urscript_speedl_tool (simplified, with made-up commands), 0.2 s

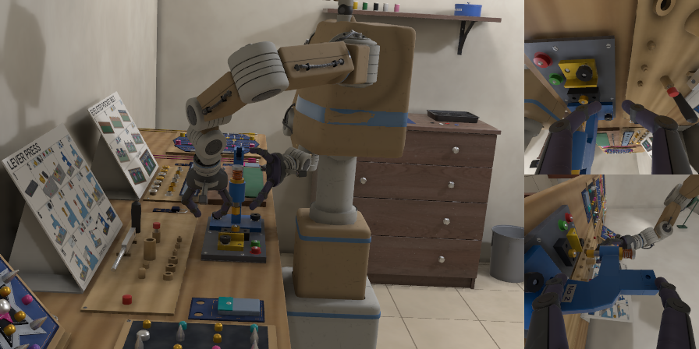R 1 424 1647, -51 2 -86, -5 -100 0, 126, tips 0 -75 146, 0 74 147. L -103 472 1488, 0 86 51, -100 1 -1, 29, tips 0 23 146, 0 -23 146. Base. Camera 562, 1 24 97, 100 -5 0

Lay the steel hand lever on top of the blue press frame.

right: speedl(in_tool([-0.190, 0.046, -0.120, 0.30, 0.01, 0.79]), a=5)
right: rq_move(0)
right: set_thumb([0.000, 0.000, 0.000])
right: set_index([0.000, 0.000, 0.000])
left: speedl(in_tool([0.065, 0.271, -0.021, 0.01, 0.84, 0.00]), a=5)
left: rq_move(195)
left: set_thumb([0.000, 0.000, 0.000])
left: set_index([0.000, 0.000, 0.000])
set_base([0.000, 0.000, 0.00])
